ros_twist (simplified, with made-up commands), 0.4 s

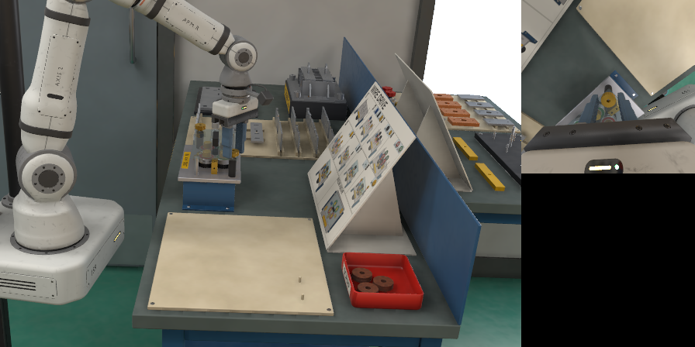R 424 194 132, 0 0 -100, -49 -87 0, 35. Base. Camera 641 -1261 685, -10 92 -38, 99 13 6

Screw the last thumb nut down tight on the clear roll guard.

twist: {linear: {x: -0.002, y: -0.001, z: -0.001}, angular: {x: -0.02, y: 0.01, z: 1.09}}
gripper: {position: 0.000}
cmd_vel: {linear: {x: 0.000, y: 0.000}, angular: {z: 0.000}}
